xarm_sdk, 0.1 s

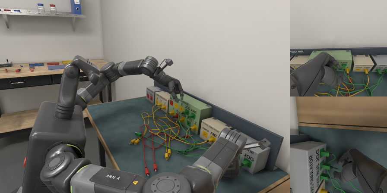R 684 -255 36, 50 76 -41, -3 -46 -89, 13, tips 15 28 125, 15 69 126, 6 43 75, -10 41 65, -21 39 59. L 623 39 202, 24 -46 -85, -89 -45 0, 14, tips 15 -26 125, 15 -67 125, 6 -43 74, -10 -40 66, -21 -39 60. Base. Camera 150 -703 531, 34 87 -35, 93 -36 2
right.set_servo_cartesian([683.6, -255.4, 35.7, -115.0, -11.9, -28.1])
right.set_gripper_position(114)
right.move_thumb(15.1, 28.2, 124.6)
right.move_index(14.7, 68.7, 125.6)
right.move_middle(6.4, 43.5, 74.7)
right.move_ring(-9.6, 40.7, 65.4)
right.move_little(-21.2, 38.9, 59.4)
left.set_servo_cartesian([623.3, 38.9, 201.9, -179.7, -31.4, -63.4])
left.set_gripper_position(122)
left.move_thumb(14.9, -26.3, 124.6)
left.move_index(15.3, -66.8, 125.3)
left.move_middle(6.3, -43.4, 74.1)
left.move_ring(-9.7, -40.0, 65.9)
left.move_little(-21.1, -39.2, 59.9)
base.move(0.0, 0.0, 0.0)

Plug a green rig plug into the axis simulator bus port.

right.set_servo_cartesian([686.2, -254.1, 38.0, -133.7, -23.0, -21.9])
right.set_gripper_position(106)
right.move_thumb(15.0, 28.3, 124.6)
right.move_index(14.7, 66.6, 125.5)
right.move_middle(6.3, 43.4, 75.1)
right.move_ring(-9.6, 40.2, 65.7)
right.move_little(-20.8, 39.0, 59.4)
left.set_servo_cartesian([623.5, 40.1, 202.1, -179.7, -31.4, -63.4])
left.move_thumb(15.4, -26.0, 124.5)
left.move_index(15.0, -67.4, 125.3)
left.move_middle(6.2, -43.4, 74.2)
left.move_little(-21.3, -39.7, 59.3)
